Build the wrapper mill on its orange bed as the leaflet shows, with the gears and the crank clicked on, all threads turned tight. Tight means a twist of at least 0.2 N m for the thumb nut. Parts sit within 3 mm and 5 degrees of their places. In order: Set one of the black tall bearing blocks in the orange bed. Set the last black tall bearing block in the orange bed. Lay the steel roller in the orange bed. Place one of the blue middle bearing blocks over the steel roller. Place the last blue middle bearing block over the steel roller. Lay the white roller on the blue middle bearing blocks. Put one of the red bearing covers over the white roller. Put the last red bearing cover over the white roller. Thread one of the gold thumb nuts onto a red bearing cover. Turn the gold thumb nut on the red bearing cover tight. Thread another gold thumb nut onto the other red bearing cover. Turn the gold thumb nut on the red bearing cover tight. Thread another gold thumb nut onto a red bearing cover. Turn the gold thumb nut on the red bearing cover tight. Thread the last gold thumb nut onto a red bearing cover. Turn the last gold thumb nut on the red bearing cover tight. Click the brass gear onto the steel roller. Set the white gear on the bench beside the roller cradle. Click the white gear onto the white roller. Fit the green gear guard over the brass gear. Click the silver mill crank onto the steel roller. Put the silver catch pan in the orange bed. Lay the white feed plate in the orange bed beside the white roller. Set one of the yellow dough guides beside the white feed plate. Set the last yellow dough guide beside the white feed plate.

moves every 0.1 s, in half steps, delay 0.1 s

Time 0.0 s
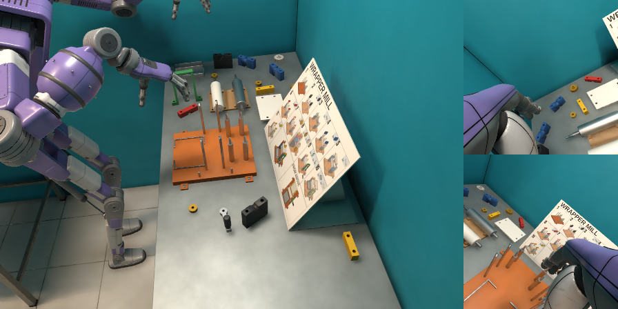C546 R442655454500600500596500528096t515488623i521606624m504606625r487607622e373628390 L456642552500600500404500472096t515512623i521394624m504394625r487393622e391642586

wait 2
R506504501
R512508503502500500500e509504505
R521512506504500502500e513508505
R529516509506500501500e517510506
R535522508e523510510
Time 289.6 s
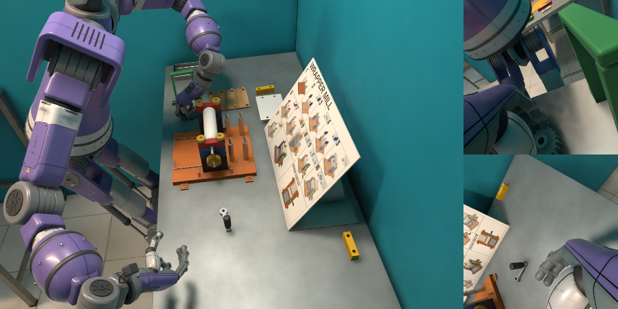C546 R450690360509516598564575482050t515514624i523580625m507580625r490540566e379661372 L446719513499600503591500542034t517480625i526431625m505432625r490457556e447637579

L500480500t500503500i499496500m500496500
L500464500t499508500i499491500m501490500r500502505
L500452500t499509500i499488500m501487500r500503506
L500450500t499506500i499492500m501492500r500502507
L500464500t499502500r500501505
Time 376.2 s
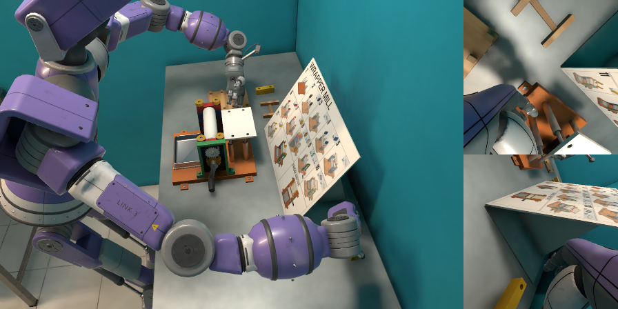C546 R558706372551586506489500599068t515490624i515604624m506543574r490540566e468654337 L490693493491500400500400500066t515509624i515399625m506456574r490460566e427633537

Li500513500
Lt500491499i500512500
Lt500489500i500513500
Lt500487500i500512500
Lt500488500i500505500
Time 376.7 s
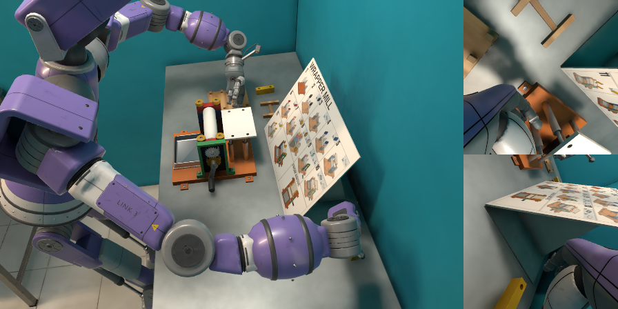C546 R558706372551586506489500599068t515490624i515604624m506543574r490540566e468654337 L490693493491500400500400500034t515489624i515423625m506457574r490459566e427633537

Lt500491500i500505500
Lt500501500
Lt501494499i501513498m500500498r500500498
Lt500497500i500501500m500499500r500500501
Lt500493499i500505499m500499500r500501500
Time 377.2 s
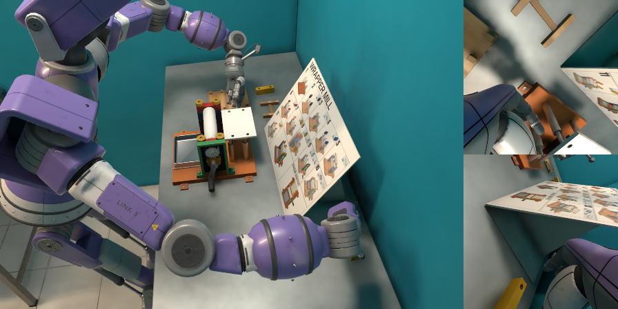C546 R558706372551586506489500599068t515490624i515604624m506543574r490540566e468654337 L490693493491500400501400500017t516477624i516434625m506456573r490459565e427633537

Lt499500500i499495501m500500501r500500501
hold
hold
L499500488t500496500i500505500
L497500478i500505500
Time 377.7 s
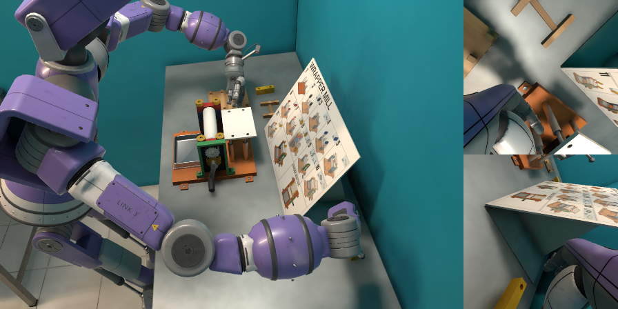C546 R558706372551586506489500599068t515490624i515604624m506543574r490540566e468654337 L490693493491500400500400500018t515477624i515430626m506456574r490460566e427633537

L496500472i500506500
L496498472500500498500t500497500i500505500
L496498472t500497501i500506500
L496500472i501506500
L496500474t500496500i501506500
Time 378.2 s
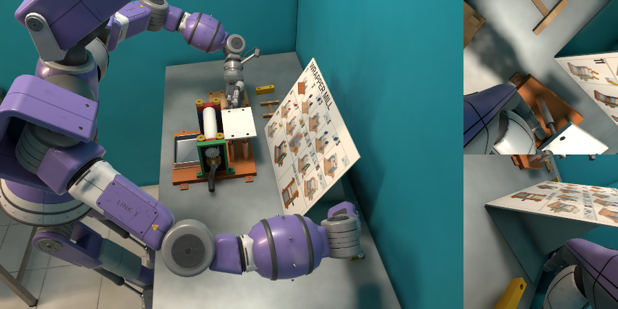C546 R558706372551586506489500599068t515490624i515604624m506543574r490540566e468654337 L489693484491500400500400500007t515470625i516440626m506456574r490460566e426633538

L495500476500498500500t500494500i501506500
L497500484t499494500i500506500
Lt500495500
Lt500494499i500501499
Lt500498499i501504499
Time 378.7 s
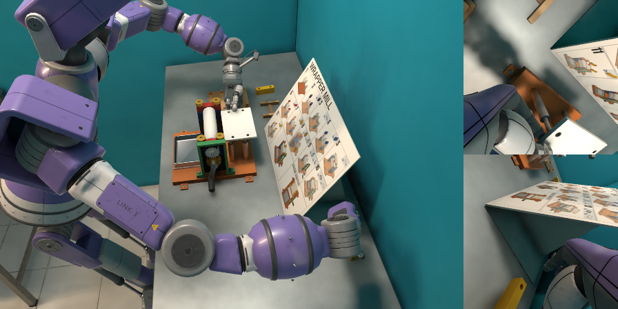C546 R558706372551586506489500599068t515490624i515604624m506543574r490540566e468654337 L488693481491500400500400500000t515464625i516445626m506456574r490460566e425632538

Lt501487495i503516494m500500499r500500499
Lt503476490i505526488m500500497r500500497
Lt504468485i506532483
Li506530483m500500497r500500497
Lm500500497r500500497
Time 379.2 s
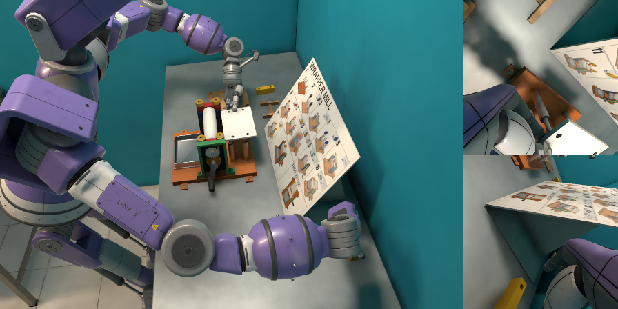C546 R558706372551586506489500599068t515490624i515604624m506543574r490540566e468654337 L488693481491500400500400500000t515463624i517449626m506456571r490460563e426632538

Lm500500497
Li506530484m500500497r500500497
L500498500
Lm500500497r500499497
L496498502500500504500
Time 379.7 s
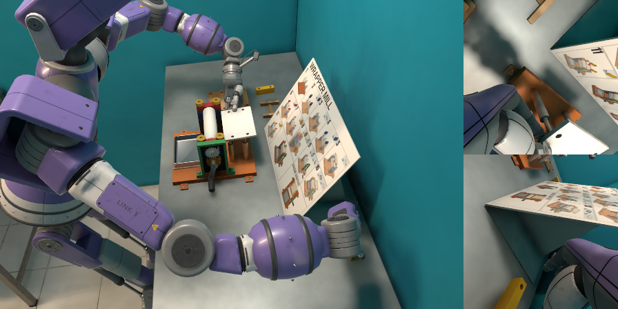C546 R558706372551586506489500599068t515490624i515604624m506543574r490540566e468654337 L489693481491500400500400500000t514463624i517448626m506456566r490459558e425632538

L492498502500502506500i506531483m500500497r500499498
L490500503500502508500
L490500503500502508500
L494500502498500506500t506470485m500499499r500499499
L498502500
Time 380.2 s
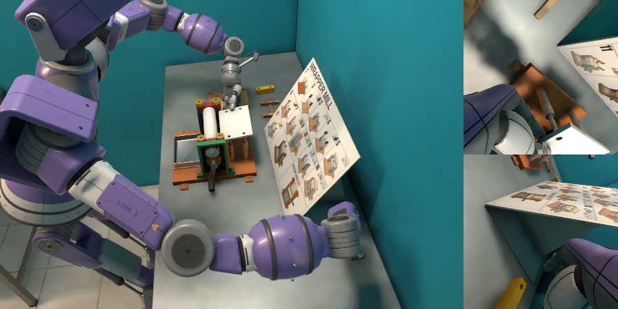C546 R558706372551586506489500599068t515490624i515604624m506543574r490540566e468654337 L486692482490499400506400500000t514462624i517448626m506456563r490458556e425632538

L500504500500500500500
L500506498
L500506498
L498508500
L500508500
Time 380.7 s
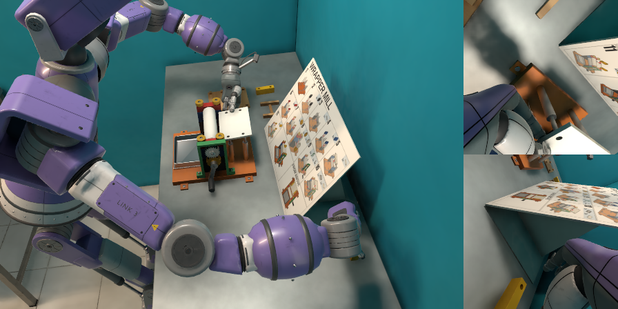C546 R558706372551586506489500599068t515490624i515604624m506543574r490540566e468654337 L486694482490499400506400500000t514462624i517448626m506455563r490457556e426633538

L500510500
L500510500
L500510500t507470486
L500510500
L500512500
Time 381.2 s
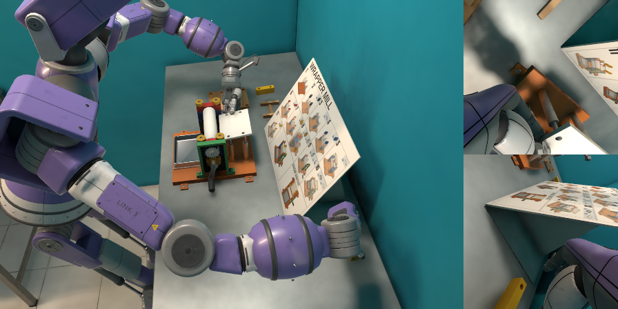C546 R558706372551586506489500599068t515490624i515604624m506543574r490540566e468654337 L486696482491499400506400500000t514462624i517448626m506455563r490457556e426634537

L500510500
L500510500
L500510500
L500510500e508498496
L500506500
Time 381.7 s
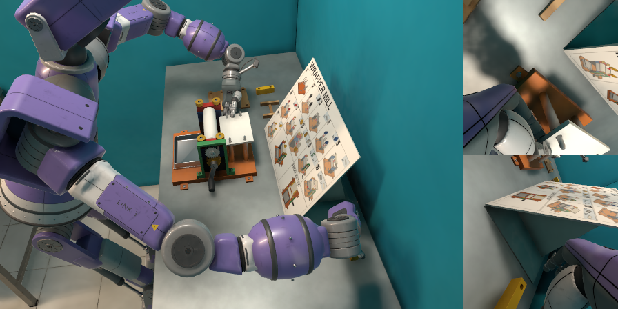C546 R558706372551586506489500599068t515490624i515604624m506543574r490540566e468654337 L486699482490499400506400500000t515463624i517449626m506455563r490457556e428635536

hold
hold
Lt506469485i506529484
R500502500t500504501i500497501 Lt505476490i504523489
R502514500t500506501i500495501 Lt501492497i501508497
R502530498 L500502502t500501500i500499500
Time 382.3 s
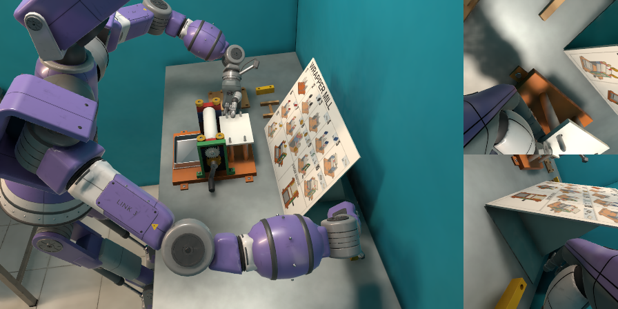C546 R558706372551586506489500599067t515491624i515603625m506543574r490540566e468654337 L486700482490499400506400500000t515463624i517449625m506455563r490457556e428635536

R502540498500502500500t500503500i500495500 Lt500501500i500499500
R500540498i500495500 Lt500501500i500498500
R500538500i500495500 L500500502t500501500i500498500
R502530498t500495499i500495500 L500500506t500504500i499493500m500500502r500501502
R502522500i500496500 L503500520t501509499i499488500r500501505
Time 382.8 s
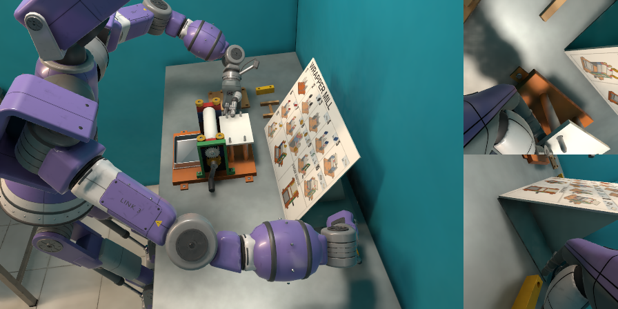C546 R558715371551586506489500599056t515497625i516594626m506543574r490540566e469656342 L486700482490499400506400500001t515467625i517447626m506455563r490457556e428635536

R500514500i500495500 L504500536t501507500m500501507r500501505
Ri499495500 L504498558t500502500m500501504r500501506
Ri499495500 L505496574506500500500t499498500i499498500m500502505r500501505
Ri500496500 L506490572520502497500m500501504r500501504
Ri500496500 L506480562534504494500t500499500
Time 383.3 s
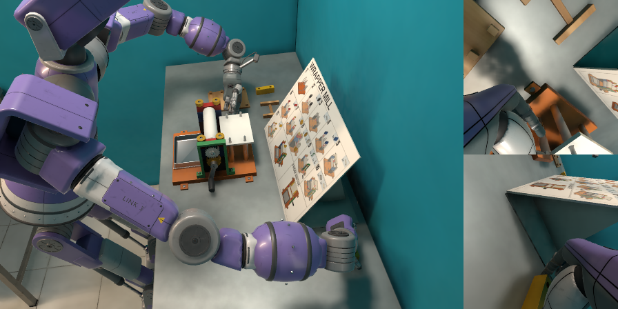C546 R558718372551586506489500599058t515492624i515586626m506543574r490540566e470656344 L487700496491503400506400497011t515473624i515435626m506457570r490459564e428634536

Ri500495500 L503470552547504491500m500500502r500500501
Ri500495500 L501466550557504489500m500499502
R500500500i500495500 L501466546561504490500
Ri500495500 L501466544561504490500
Ri500495500 L501466542559504492500
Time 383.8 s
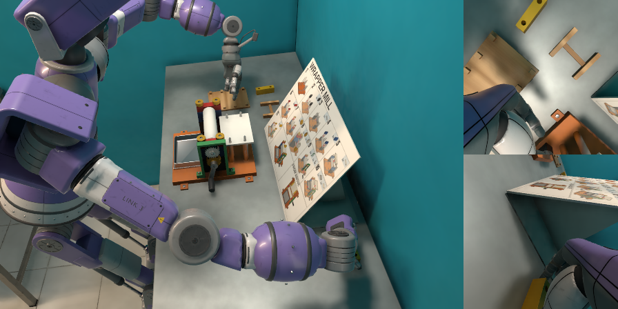C546 R558718372551586505489500599055t515491624i515579626m506543574r490540566e470656344 L488693510489547413497412453011t515472624i515435626m506457574r490460566e420622541

Rt500506501 L501466542559504490500
Rt500518503i502486497m500500498r500500498 L499468542559504490500
Rt500529503i503476494m500500497r500500497 L499470542561504490500
Rt500530502i503472492m500500497r500500497 L502470540561504492500
Rt501530501i503471492m500500497r500500497 L502472540561504492500e504488500
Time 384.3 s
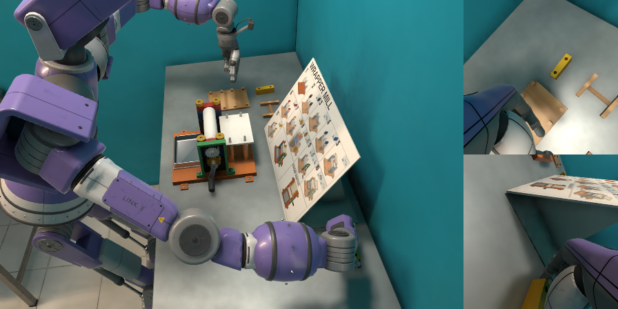C546 R558718372551586506489500599049t515496625i515576625m506543572r490540564e470656344 L488687521493583445489445418011t515472624i515435626m506457574r490460566e416619542

Rm500500497r500500497 L500474538559504492500
Rt501528501m500500497r500500497 L500474536557506491500
Rm500500497r500500497 L498480530547504493500
L501488522532502494500
Rt500528501m500500497r500501498 L499494512518502497500
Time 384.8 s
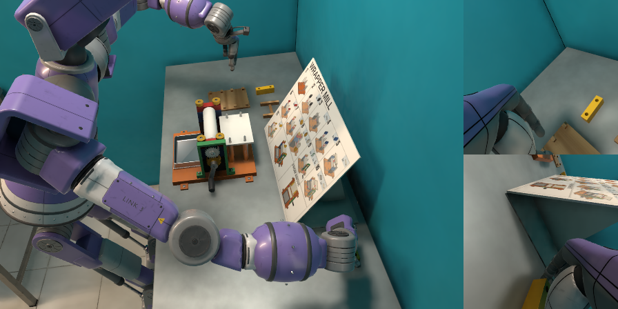C546 R558719371551586505489500599047t515497625i514576625m506544568r490540559e470656344 L488681532499600492483492402011t515472624i515435626m506457574r490460566e417617542

L500498504
hold
Rm500501498r500501499
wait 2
Rt499528501m500501499r500501499
L500502500
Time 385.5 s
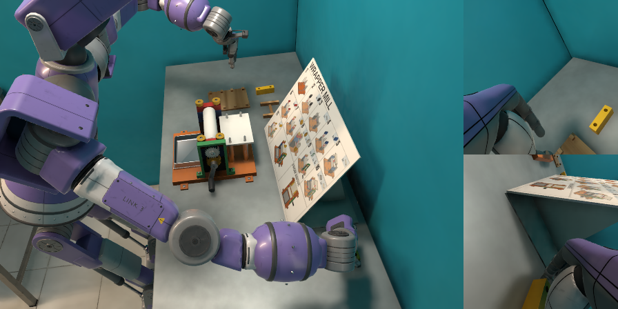C546 R559719372551586505489500599048t515497625i514576625m506545563r490542557e470656344 L488680534500600500482500402011t515472624i515435626m506457574r490460566e417617542

hold
hold
hold
R498482498
R494462494500498500500
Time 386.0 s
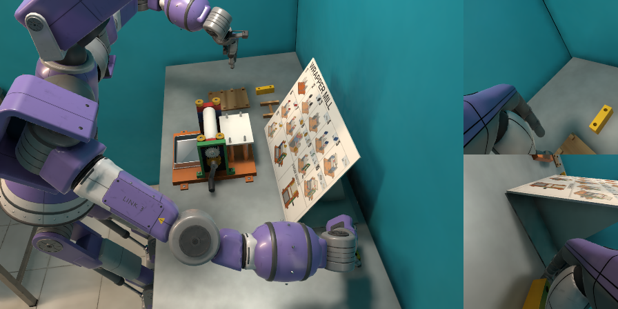C546 R558718372551586506489500599048t514497625i514576625m506545562r490543556e470656344 L488680534500600500482500402011t515472624i515435626m506457574r490460566e417618542

R479444481498494498500
R460438468498488496500
R441434452498482494500
R431432450498480494500e443482412
R426428463498480498500
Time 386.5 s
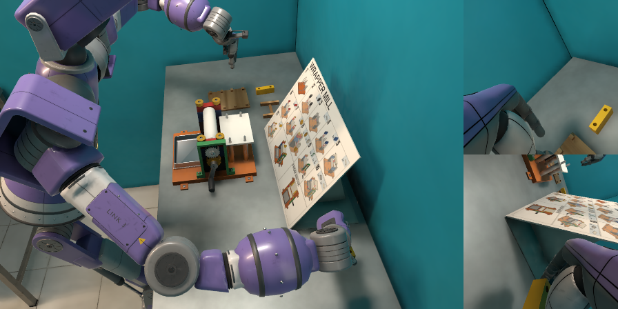C546 R549703364554584509480502598048t514497625i514576625m506545562r490543556e461656329 L488680534500600500482500402011t515472624i515435626m506457574r490460566e417617542

R429424486496484506500
R435422516495490514500 L500502500
R436416538495494518500
R439416552495496522500
R443422555493498524500
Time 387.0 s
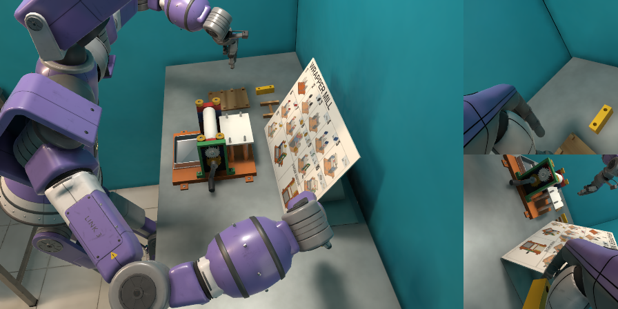C546 R531683366546588510470504595048t514497625i514576625m506545562r490543556e452648314 L488680534500600500482500402011t515472624i515435626m506457574r490460566e417617542

R446436561492502528500
R452456567494504530500t501527501
R459480574496506530500
R467500576496508530500
R473522579496512532500e535510544
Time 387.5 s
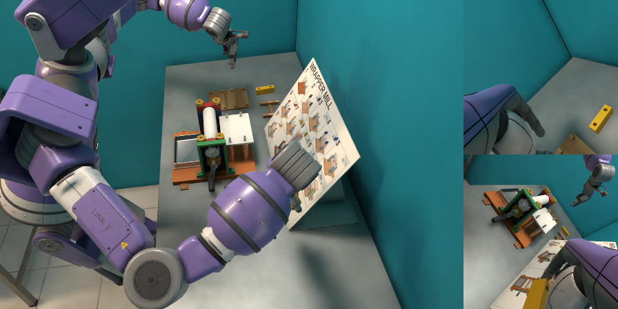C546 R518672383523597504472503596049t514497625i514576625m506545562r490543556e459645318 L488680534500600500482500402011t515472624i515435626m506457574r490460566e417617542

R479536577496514532500
R484542567498512528500
R491536552499510520500
R496522528499506510500
hold
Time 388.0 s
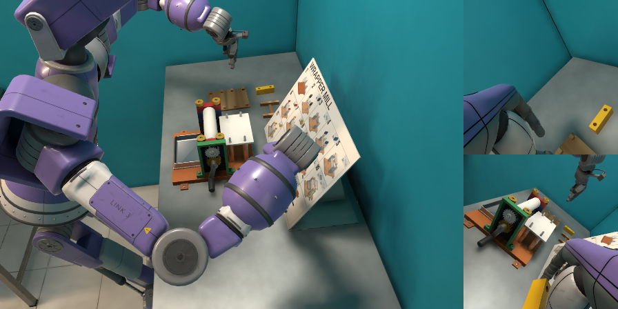C546 R513681400500600500482500598049t514497625i514576625m506545562r490543556e466649330 L488680534500600500482500402011t515472624i515435626m506457574r490460566e417617542

hold
hold
R500500500
hold
B497503495
B493509487
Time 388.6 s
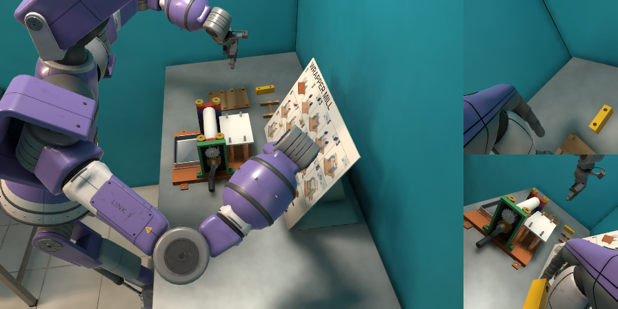C546 R513681400500600500482500598049t514497625i514576625m506545562r490543556e466649330 L488680534500600500482500402011t515472624i515435626m506457574r490460566e417617542

B488517477
B483524469
B480529462
B477534456
B475536451
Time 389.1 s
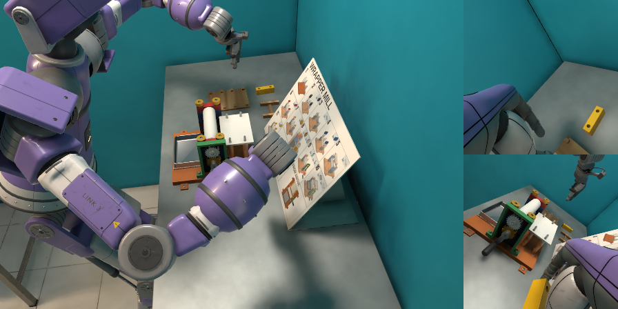C546 R502681397500600500492500600049t514497625i514576625m506545562r490543556e451649333 L492680534500600500472500404011t515472624i515435626m506457574r490460566e421617548

B475536451
B475537451
B477534455
B478531458
B482526465
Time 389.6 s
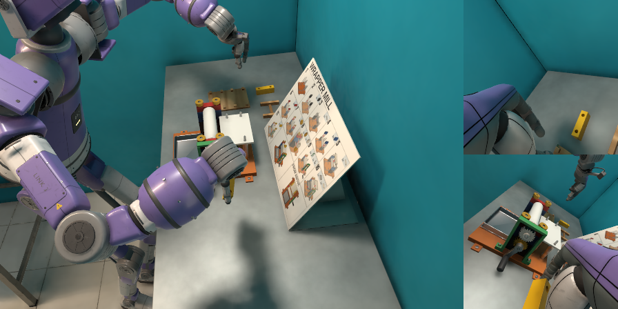C546 R481681397500600500511500599049t514497625i514576625m506545562r490543556e417649344 L497680533500600500455500411011t515472624i515435626m506457574r490460566e431617561

B485521471
B490514481
L501500498 B495507490
hold
R501502498501500502500
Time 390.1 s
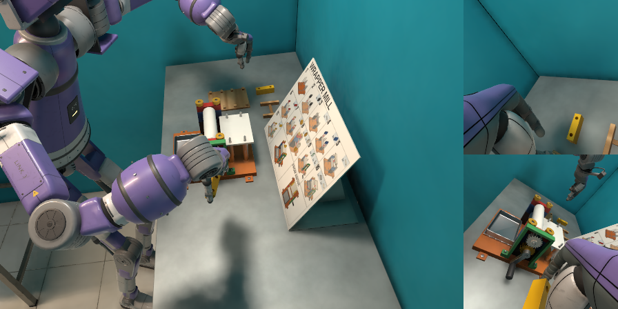C546 R475681398500600500517500598049t514497625i514576625m506545562r490543556e407649348 L499680532500600500449500414011t515472624i515435626m506457574r490460566e435617564

hold
Rt502526501
R498498501
hold
hold
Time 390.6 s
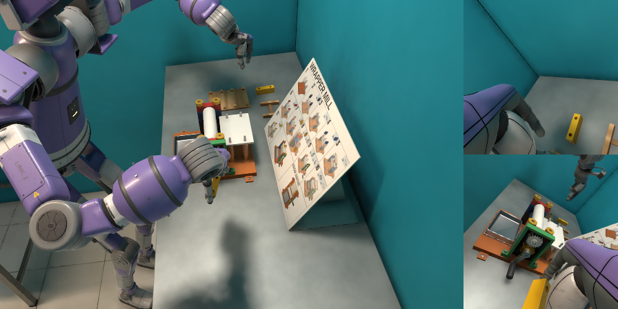C546 R475681397500600500517500599049t515497625i514576625m506545562r490543556e408649348 L499680532500600500449500414011t515472624i515435626m506457574r490460566e435617564

hold
R503500516497510497500
R508500535492522494500
R515498556486534489500
R518492574483546484500
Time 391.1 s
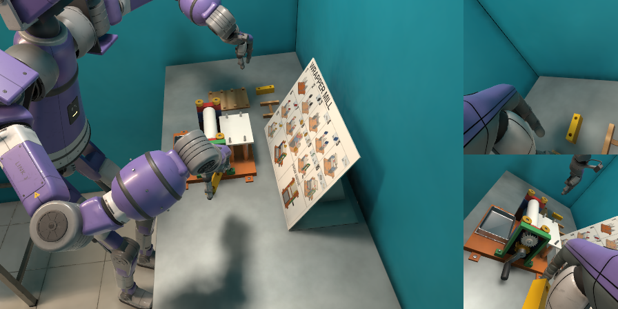C546 R476681402502600496527503596049t515497625i514576625m506545562r490543556e408650348 L499680532500600500449500414011t515472624i515435626m506457574r490460566e435617564

R521486585482552480500
R523480591482556480500
R523472591482558480500
R526468593482558480500
R525468591482558480500
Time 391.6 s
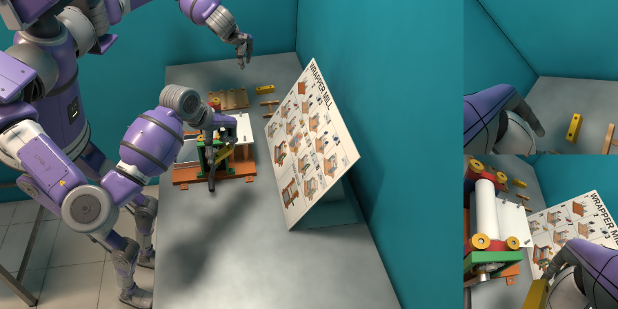C546 R482676423511596476570510571049t515497625i514576625m506545562r490543556e418652359 L499680532500600500449500414011t515472624i515435626m506457574r490460566e435617564

R528474592482558480500t500526502
R528496592479558479500
R525524589480556481500
R520548582482552482500e537482623
R519560570485544484500e529468604
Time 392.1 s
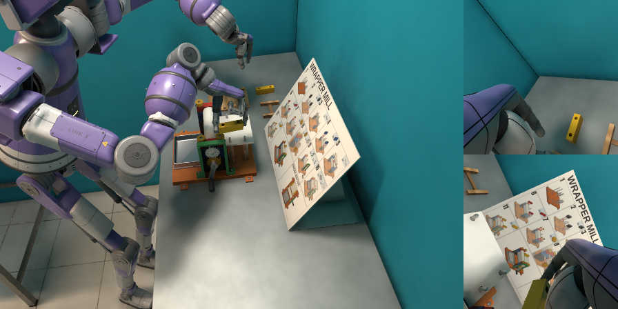C546 R489675446509589454596504526049t515497625i514576625m506545562r490543556e435650390 L499680532500600500449500414011t515472624i515435626m506457574r490460566e435617564

R515562543488530489500e517474570
R508552519496514495500e506488534
R503534503e501496510
R500510500
hold
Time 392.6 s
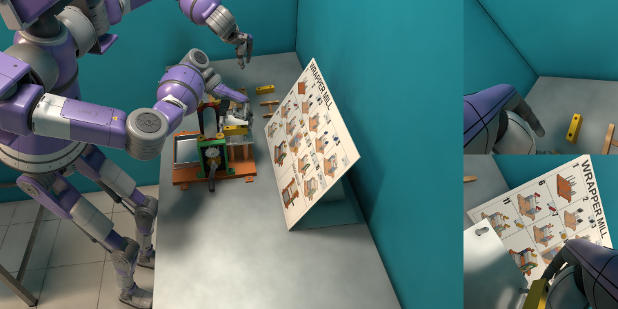C546 R491687454506585447600498508049t515497625i514576625m506545562r490543556e439645406 L499680532500600500449500414011t515472624i515435626m506457574r490460566e435617564

hold
R502500499t499526501i504472493
R503502495506498500500
R504504493513496500500e503496474
R504504493
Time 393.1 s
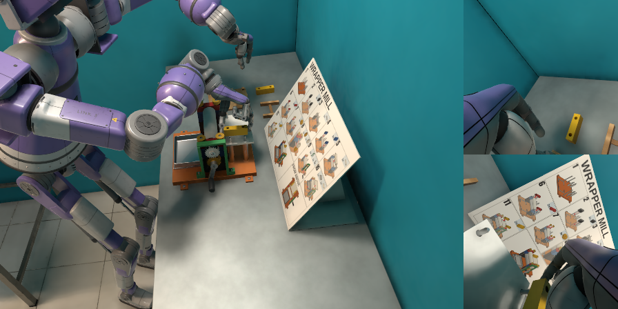C546 R492688453506587451600498509049t513496625i514576625m506545562r490543556e439645403 L499680532500600500449500414011t515472624i515435626m506457574r490460566e435617564

R501504498e505488490
R500506500e504492499
R500506500
R500506500
R500506500
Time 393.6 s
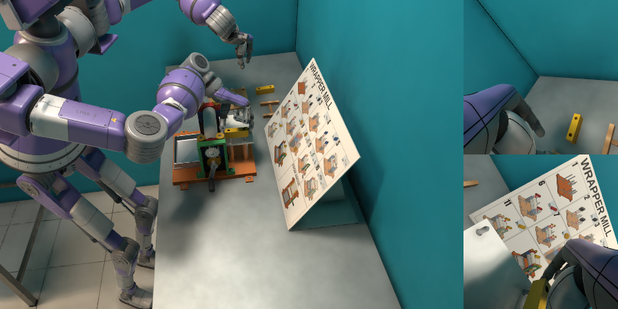C546 R492689453507588452599498510049t513496625i514576625m506545562r490543556e440644402 L499680532500600500449500414011t515472624i515435626m506457574r490460566e435617564

R500508500t502526502
R500510500
R500510500
R498512501
R498510501
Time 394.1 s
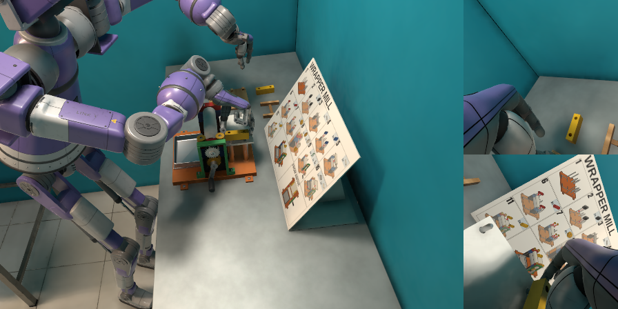C546 R492691453507588452599498510049t514497625i514576625m506545562r490543556e439645402 L499680532500600500449500414011t515472624i515435626m506457574r490460566e435617564

R498510501
R498510501
R498510501
hold
hold
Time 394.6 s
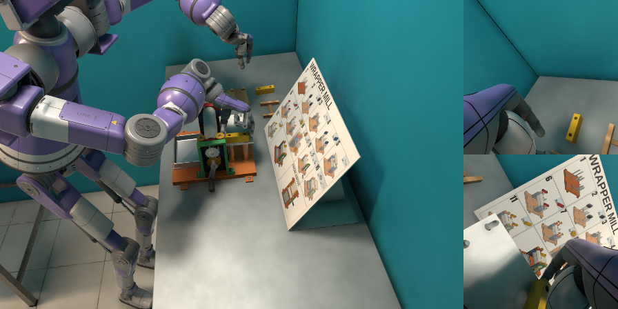C546 R492693453507588452599498510049t513497625i514576625m506545562r490543556e439646402 L499680532500600500449500414011t515472624i515435626m506457574r490460566e435617564

hold
Rt501512502i502485498 L509514508500514500500t500505500i500494500
R499498502t501500500i500499500 L521530515500530500500t500511500i500489500
Rt500499500i500501500 L532546524500544500500t500515500i500484500
Rt500498500i500501500 L538554528500552500500t500517500i500483500
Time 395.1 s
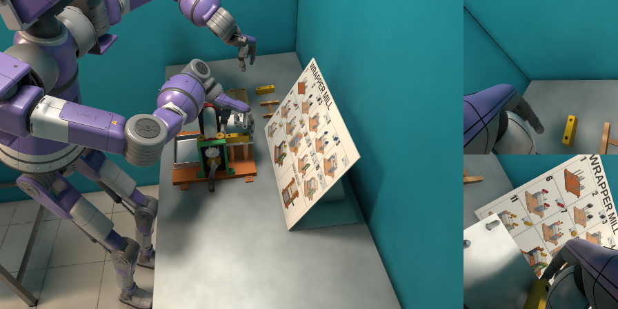C546 R492693453507588452599498510051t513495625i514579626m506545562r490543556e439646402 L503686534500600500434500424027t515482624i515424626m506457574r490460566e432618566

R500498500t500498500i500501500 L543560531500558500500t500518500i500483500
R500494500t500498500i500502500 L543560531499562498500t500518500i500483500
R502478499t501496499i501508500m500499504r500499504 L543560531499560498500t500517499i500484499
R501458498t501495499i501513500m500498507r500498506 L540556530499556498500
R504434484506500500500t501497499i501512499m500498507r500497507e515456473 L532544522499546498500
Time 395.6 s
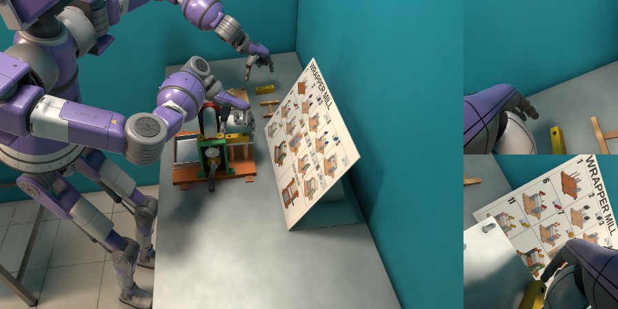C546 R492690453507588453599498510058t514491624i514585626m506545565r490542558e439645402 L512700541499600500407499462065t515507624i515399625m506457574r490460566e430620567

R507420462515502502500t501501500m500500506r500499505e514442443 L524534518499536498500
R514424427528502504500t500503501i500502500m500500505r500500504e497456399 L513518509499520498500
R519436396542500506500t500503501e474482366
R522444379548500508500t500504501e453504357
R521450381546502507500t500505500e442512377
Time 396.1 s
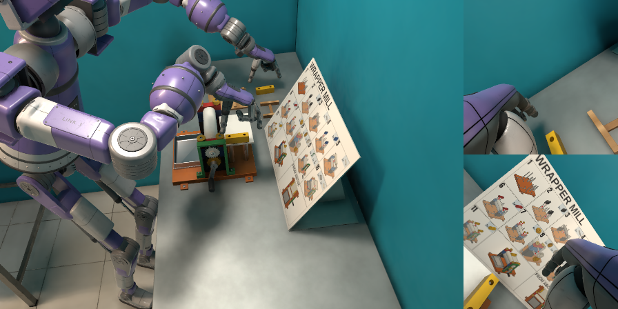C546 R496671434503598479600499509061t515493624i515594625m506543574r490541566e436637375 L516706544500600500401500483068t515510624i515397624m506457574r490460566e431622566

R517460405537502506500t500505500
R515472431528500504500t500504500
R507486462515500502500t500503500
hold
R500500500
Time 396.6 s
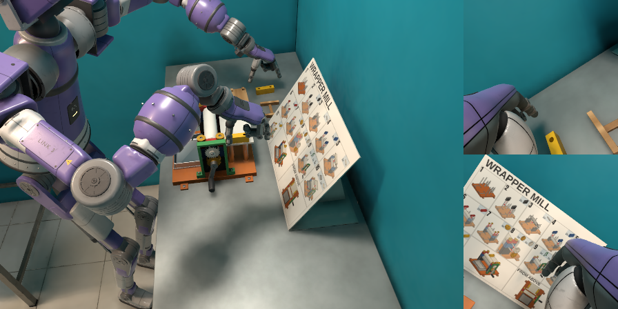C546 R498665419500600500600500508054t515499625i515594626m506543574r490541566e427638361 L516706544500600500401500483068t515510624i515397624m506457574r490460566e431622566

hold
L502502499t500495501i500505501
L502514499t500494502i500506502
L501530502t500485503i500514503m500500498r500500498
L501540502500502500500t500498500i500502500m500500501r500500501
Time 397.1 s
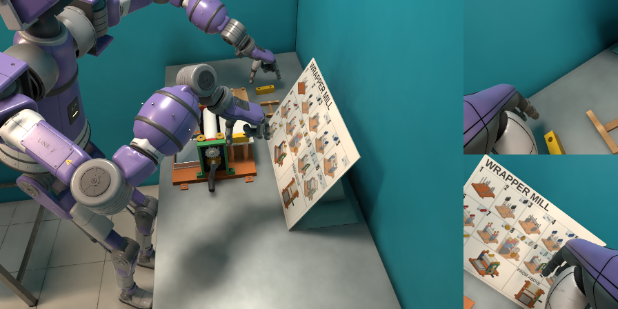C546 R498665419500600500600500508054t515500625i515594626m506543574r490541566e427638361 L517707544500600500401500483061t515505625i515402626m506457574r490460566e432622566

L499542504t500492501i500508501m500500499r500500499
L501538502t501483501i501517501m500500497r500500497
L500532500t500504499i500496499m500500501r500500501e516506489
L500524500t500503499i500497499m500500501r500500501
L500516500t500501500i500499500m500500499r499500500
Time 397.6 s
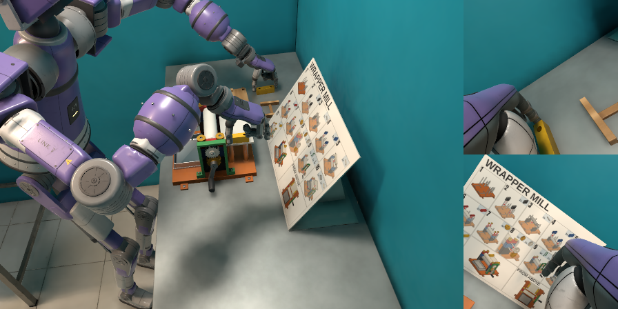C546 R498665419500600500600500508054t515500625i515594626m506543574r490541566e427638361 L517717544500600500401500484049t515497626i515410627m506457573r490460565e435625563

Lt500495500i500505500m500500497r500500497
Lt500506499i500493499m500500502r500500501
Lm500500503
hold
Li500498499
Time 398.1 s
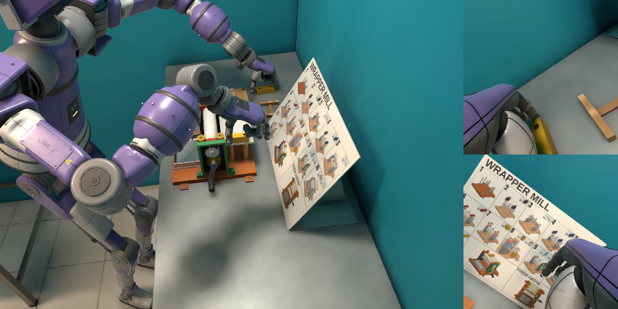C546 R498665419500600500600500508054t515500625i515594626m506543574r490541566e427638361 L517718545500600500401500484057t515502625i515404626m506457574r490460565e436626563

hold
hold
L502498499
hold
hold
hold
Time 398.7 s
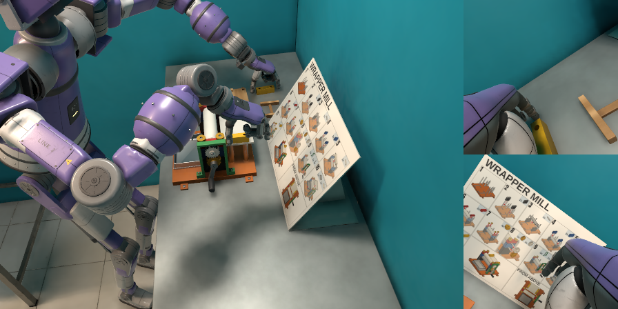C546 R498665419500600500600500508054t515500625i515594626m506543574r490541566e427638361 L517718545500600500401500484059t515504625i515403625m506457574r490460566e436626563

Lt500497500i500505500
hold
Lt500497500i500505500
Lt500497500i500505500
Li500505500
Lt500497499i500505500
